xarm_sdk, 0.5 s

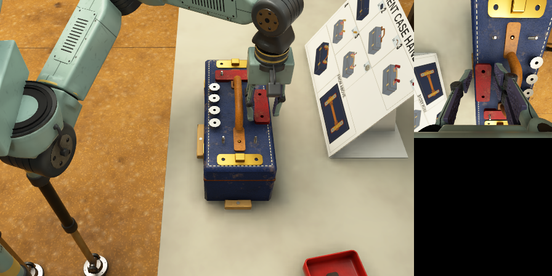R 684 78 967, 0 0 -100, -100 9 0, 42. Base. Camera 521 -524 1639, 4 62 -78, 100 -8 -1
arm.set_servo_cartesian([684.2, 78.2, 967.2, 179.8, 0.1, -94.9])
arm.set_gripper_position(301)
base.move(0.0, 0.0, 0.0)

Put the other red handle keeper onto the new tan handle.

arm.set_servo_cartesian([684.1, 78.6, 953.4, 179.8, 0.1, -94.7])
base.move(0.0, 0.1, 0.0)
